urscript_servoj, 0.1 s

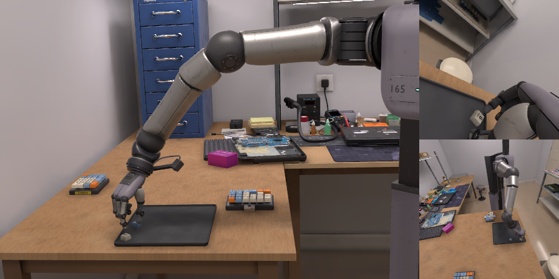R joints 94 31 -33 64 -81 52 59, 473 -483 42, -1 0 -100, 98 20 -1, 18, tips 13 18 105, 13 60 106, 5 37 62, -8 34 55. Torso joints 806. Base. Camera 1040 461 464, -64 -74 -21, -75 66 -5
servoj([1.6484, 0.5406, -0.5816, 1.1143, -1.4112, 0.9000, 1.0306])
rq_move(199)
set_thumb([0.013, 0.018, 0.105])
set_index([0.013, 0.060, 0.106])
set_middle([0.005, 0.037, 0.062])
set_ring([-0.008, 0.034, 0.055])
set_torso([0.806])
set_base([0.000, 0.000, 0.0000])

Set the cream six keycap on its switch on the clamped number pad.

servoj([1.5733, 0.5371, -0.5537, 0.9951, -1.4063, 0.8623, 1.1236])
rq_move(198)
set_base([0.000, 0.000, -0.0002])
